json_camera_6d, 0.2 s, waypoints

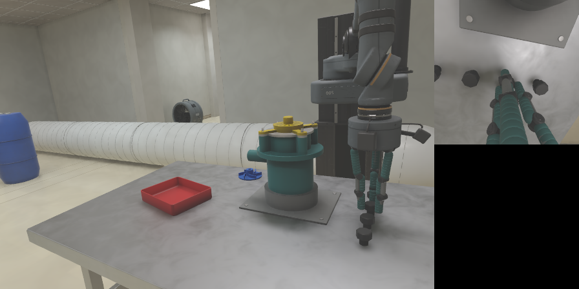R 352 135 654, 9 97 24, -36 -19 91, 25. Camera 1104, -9 -97 -23
{"arm": {"position": [0.352, 0.135, 0.654], "rotation": [-0.929, 0.172, -0.329, -0.359, -0.189, 0.914], "gripper": 0.025}}

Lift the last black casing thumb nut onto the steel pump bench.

{"arm": {"position": [0.352, 0.135, 0.654], "rotation": [-0.929, 0.171, -0.330, -0.359, -0.188, 0.914], "gripper": 0.016}}
